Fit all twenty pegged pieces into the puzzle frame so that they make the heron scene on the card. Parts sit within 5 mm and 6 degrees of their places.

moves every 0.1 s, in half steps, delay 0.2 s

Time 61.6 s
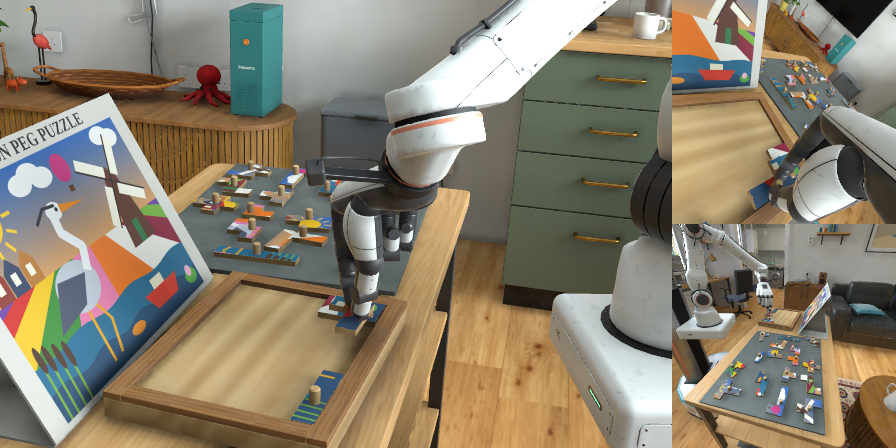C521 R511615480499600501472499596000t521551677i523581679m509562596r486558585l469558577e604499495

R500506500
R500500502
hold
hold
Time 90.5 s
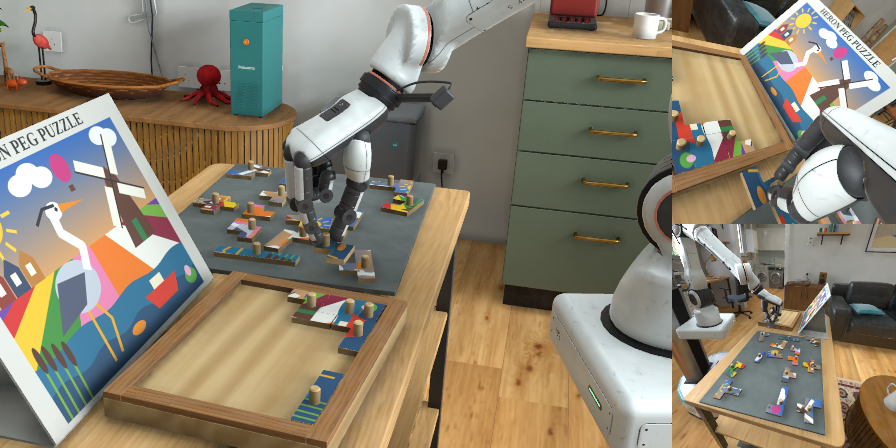C521 R501612525500600500406500466000t522551677i523580679m509562596r486559585l469557577e613499503

R503498380498502502500
R503498380498502502500
R502498384498504502500
R501500394
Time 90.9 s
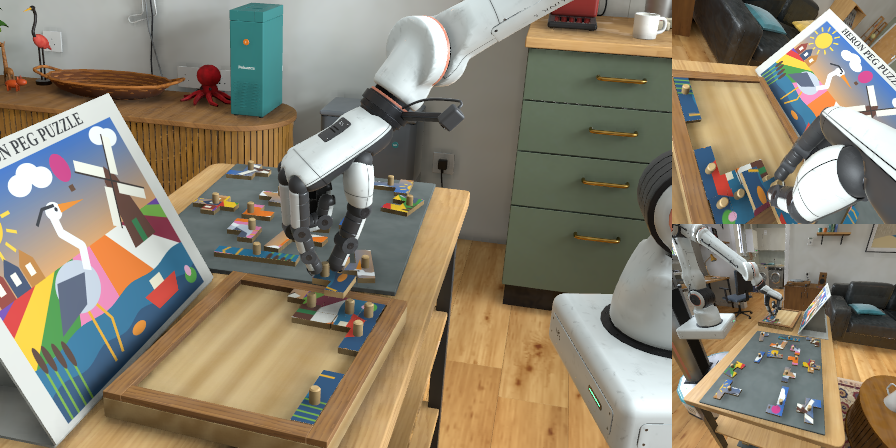C521 R501612499501600501405501468000t522551677i523580679m509562596r486559585l469557577e621499501

R499502412
R498510436
R500516457496502499500
R501524478
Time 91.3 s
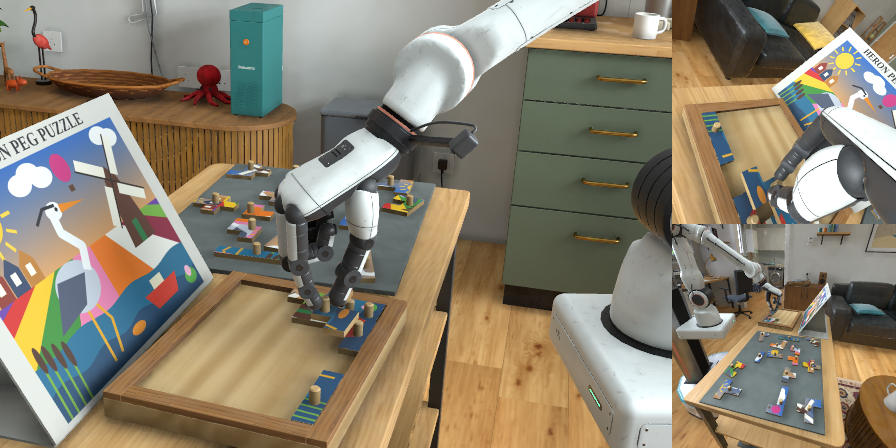C521 R501612478500600501405500470000t522551677i523580679m509562596r486559585l469557577e621499503

R499524494
R500518502500500502500
R500508502500500502500
R502504500
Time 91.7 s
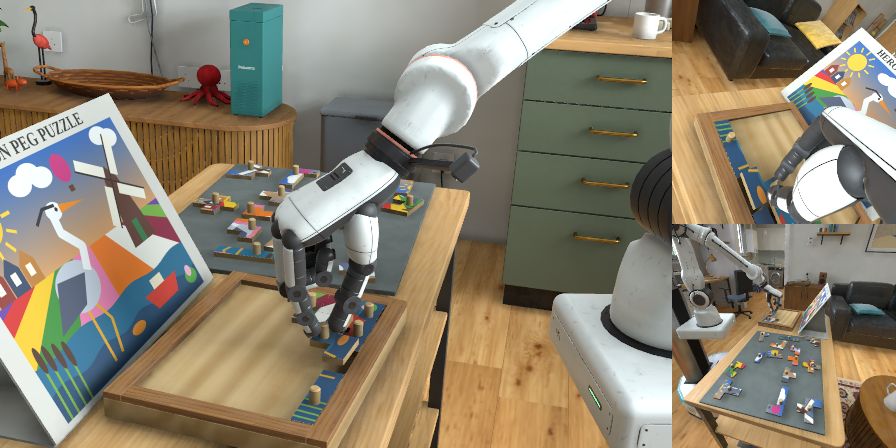C521 R501616470501600500404501471000t522551677i523580679m509562596r486559585l469557577e617499502

hold
hold
hold
hold
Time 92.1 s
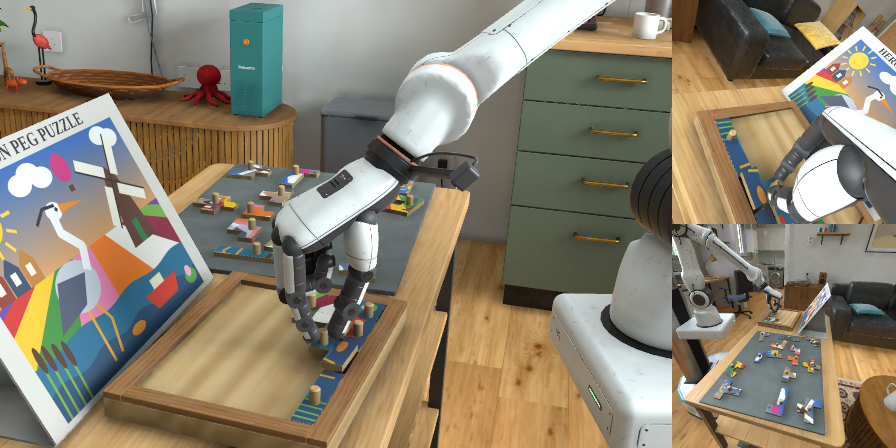C521 R501618470500600500404500471000t522551677i523580679m509562596r486559585l469557577e617499502

hold
R501500504
hold
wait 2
R500500502500496500500
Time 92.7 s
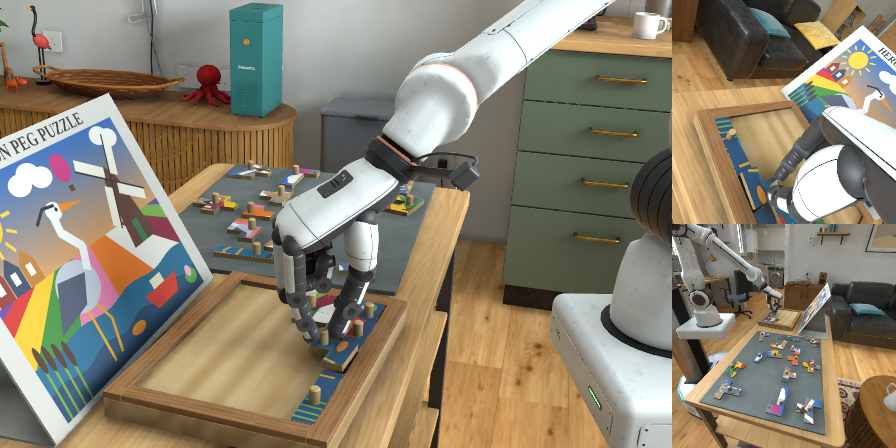C521 R501618471500600500404500471000t522551677i523580679m509562596r486559585l469557577e617499502

R500500502500492500500
R499502504500492500500
R500504502
R500506502500498500500
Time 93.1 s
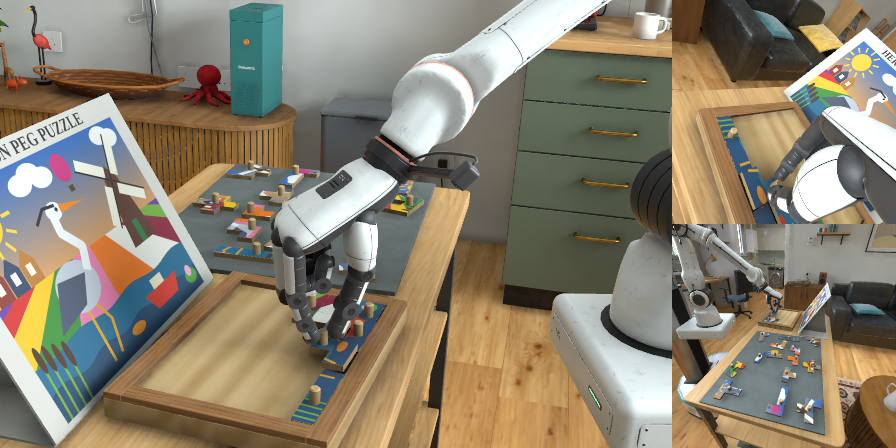C521 R501619471500600500405500467000t522551677i523580679m509562596r486559585l469557577e616499502

R500506500
R502506502
R505504503
R505504503
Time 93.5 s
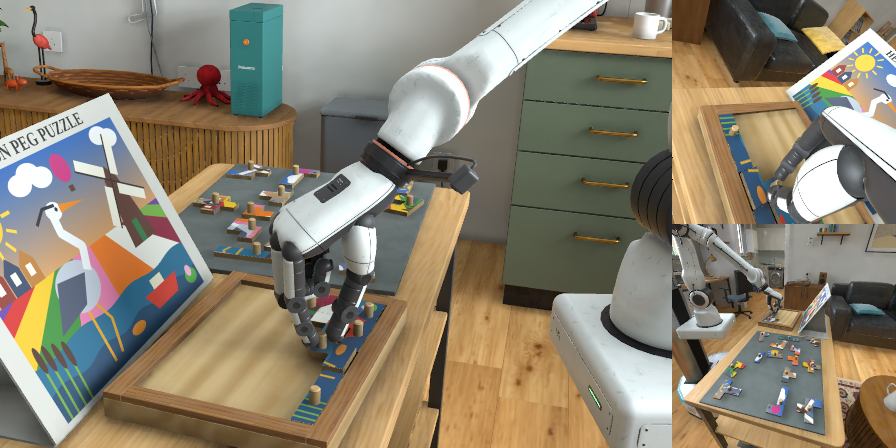C521 R501620471500600500406500466000t522551677i523580679m509562596r486559585l469557577e615499502

R504504501
R502504500
Rt500505498
hold
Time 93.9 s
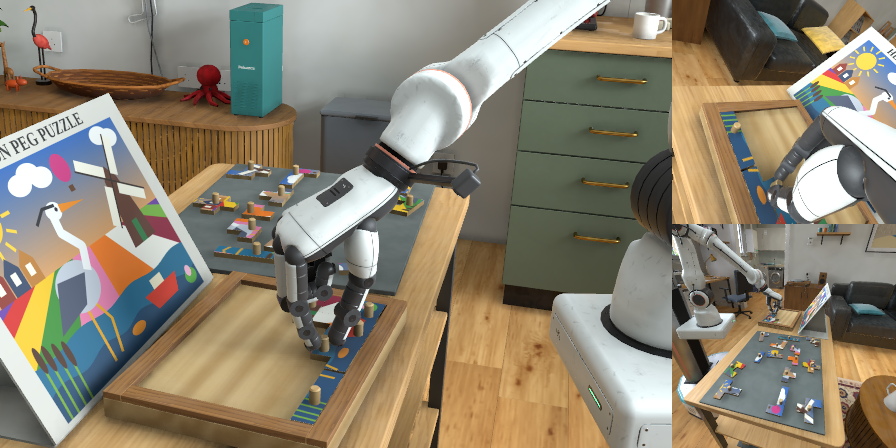C521 R501621471500600500406500466000t522551677i523580679m509562596r486559585l469557577e615499502

hold
Rt500503500i500497499
Rt500500501i500501500
Rt500499500
Rt500498500i500502500
Ri500502500
Rt500497500i499503500
Rt500499500
Ri499503500m500500503r500500503l500499502
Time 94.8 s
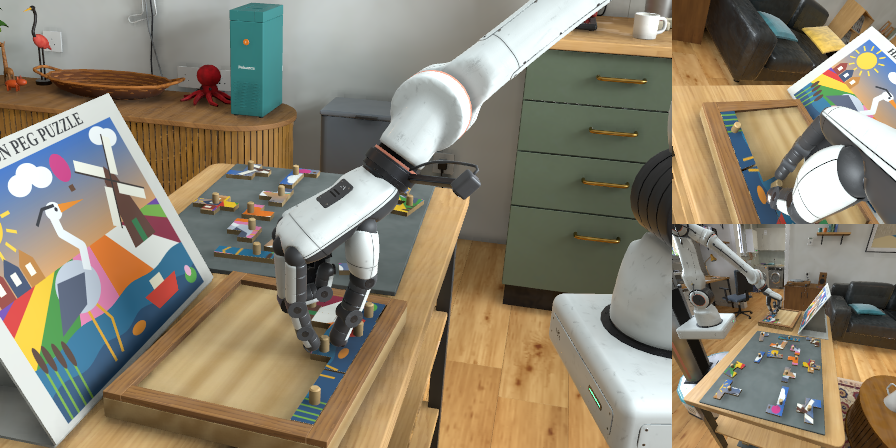C521 R501621471500600500406500466002t522549677i523582679m509562596r486559585l469557577e615499502

Rt500501500i500501500m500499507r500501504l501498505
Rm499500508r500501505l501498506
Rm499499505r500500503
Rm500500503r500500503l500500503
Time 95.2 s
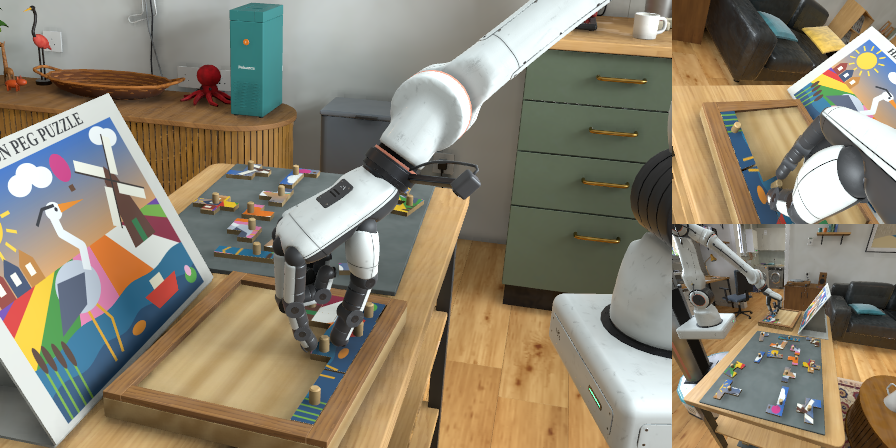C521 R501621471500600500406500466004t521548677i522585679m509561601r486559588l469556581e615499502

Rm500500502r500499502
Rr500499502
R500494500
R500486500r500499501l501500500
R501476506r500499501
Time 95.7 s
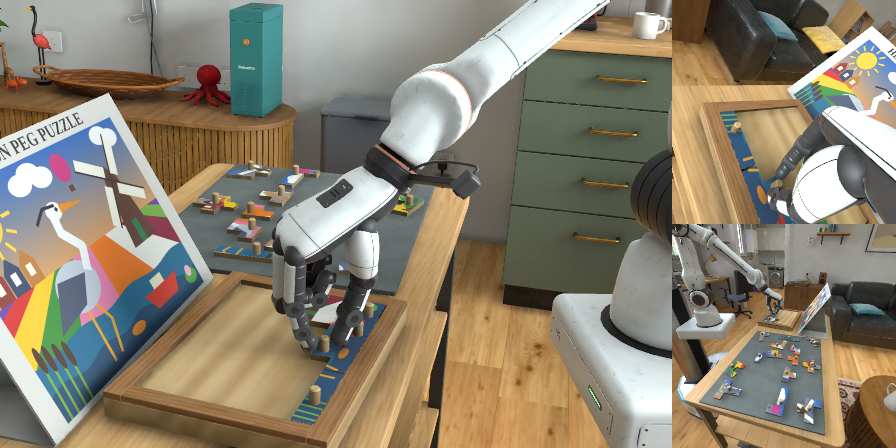C521 R501621471500600500406500466004t521548677i522585679m509562605r486558592l469555584e615499502

R500468516
R495470540500498500500
R490484572
R484494599500496500500
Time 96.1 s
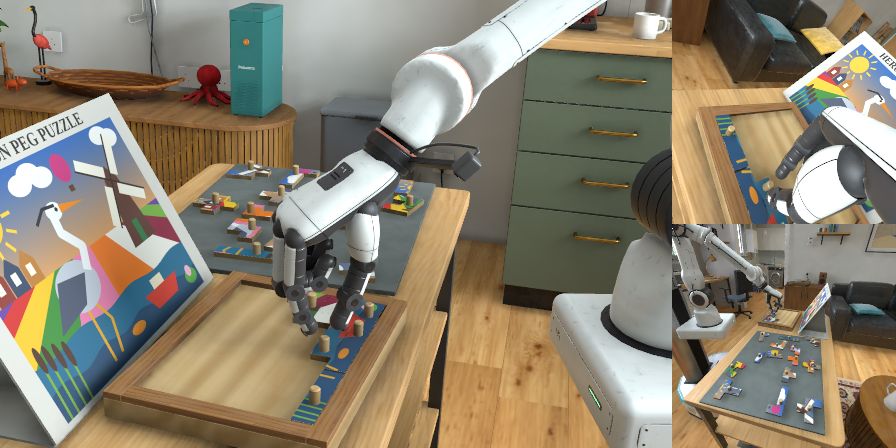C521 R501616474500600500406500466004t521548677i522585679m509562605r486557594l470555585e618499502

R480498614500496500500
R477500620500496500500
R473500619502494500500
R469500620502494498500
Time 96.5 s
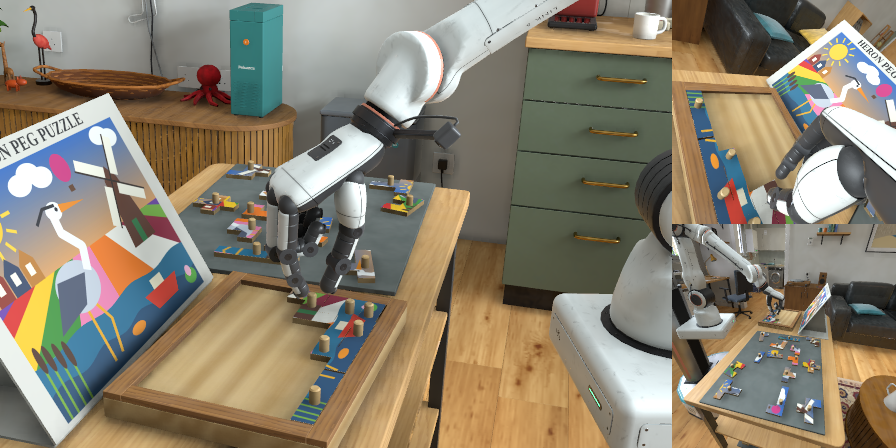C521 R498614492500600499407499464004t521548677i522585679m509562605r486557594l470555585e616499502

R465502619502494498500
R459504618502494498500
R451506616502494500500
R445508608502494500500
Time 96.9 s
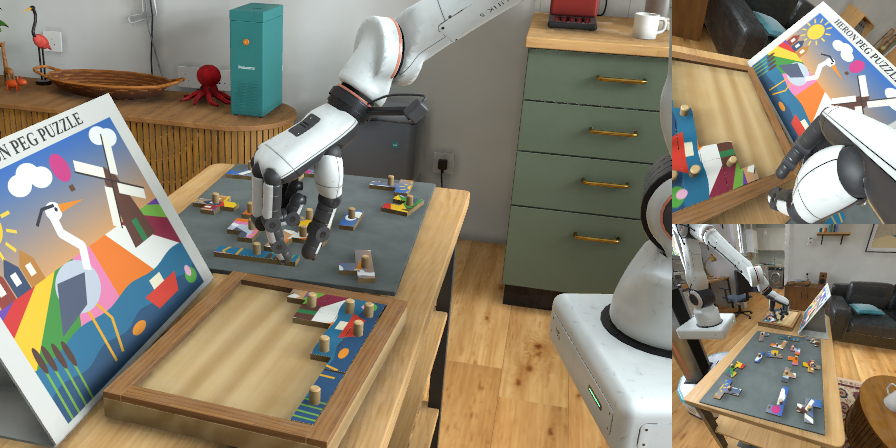C521 R490615521500600499409500459004t521548677i522585679m509562605r486557594l470555585e604499506

R436510602502494500500
R424510593502494500500
R414510579502492500500
R401506564504492501500
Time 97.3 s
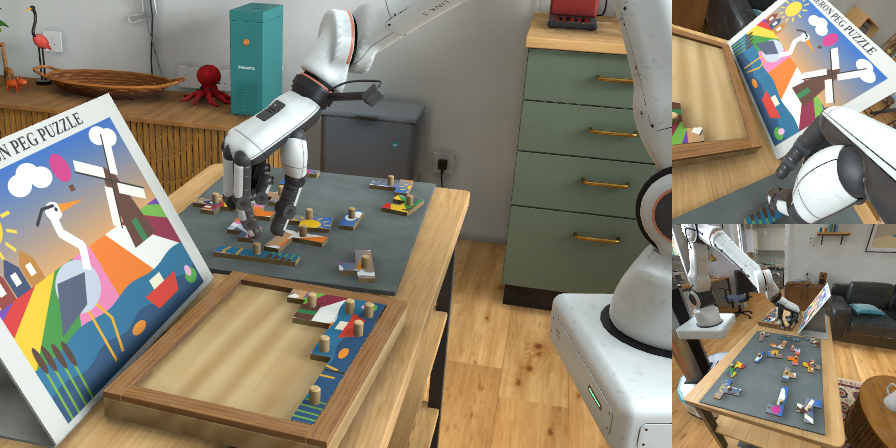C521 R479616541500600499411500455004t521548677i522585679m509562605r486557594l470555585e586505518

R391502545503492503500
R392500525502492502500
R408500506502494502500
R431500497503496505500
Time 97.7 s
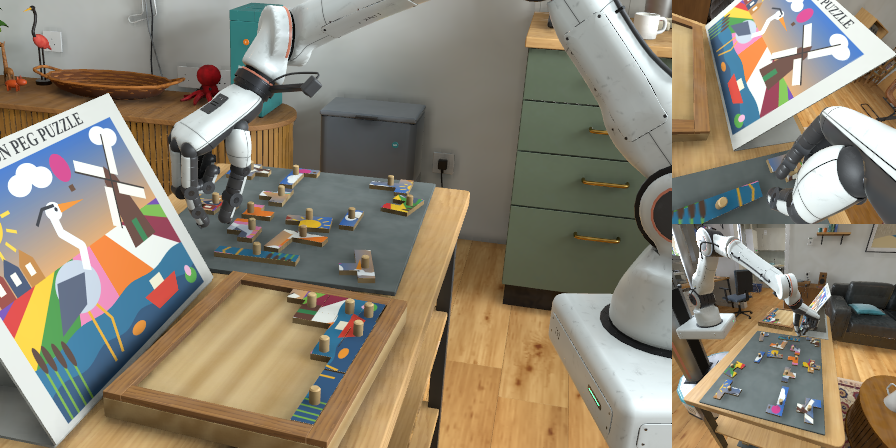C521 R458618556502600499414501449004t521548677i522584679m509562605r486557594l470555585e567518530

R457502492
R477506491501500504500
R491506494
R498502498
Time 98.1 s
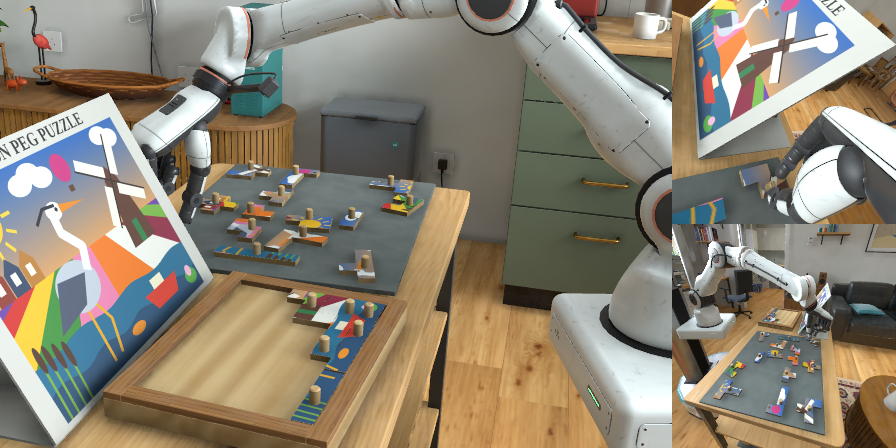C521 R442620557501600500416501446004t521548677i522585679m509562605r486557594l470555585e555529533

hold
R502498498
hold
hold
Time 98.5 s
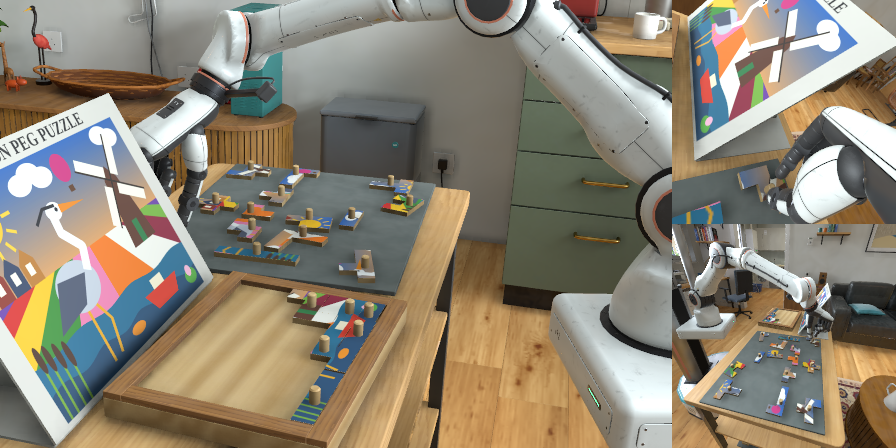C521 R441621557500600500416500446004t521548677i522584679m509562605r486557594l470555585e555530533

hold
hold
R503496497
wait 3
R500502500
R500508500
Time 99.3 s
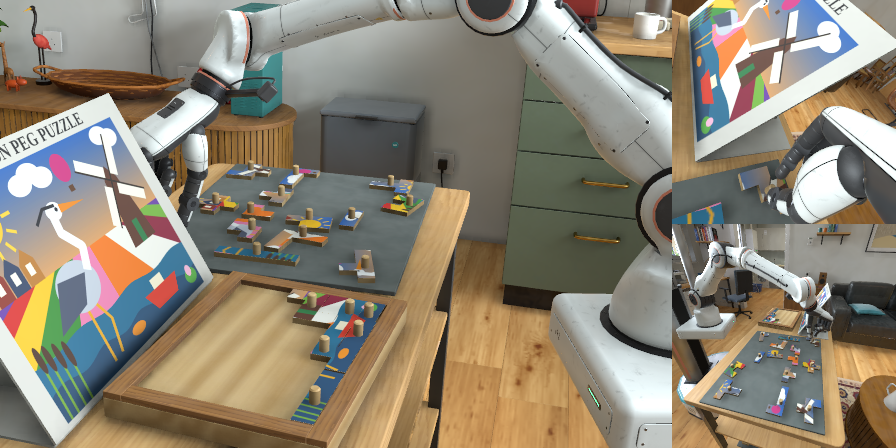C521 R441620556500600500416500446004t521548677i522584679m509562605r486557594l470555585e555529533

R500518500
R500524500
R502520500
R502512498
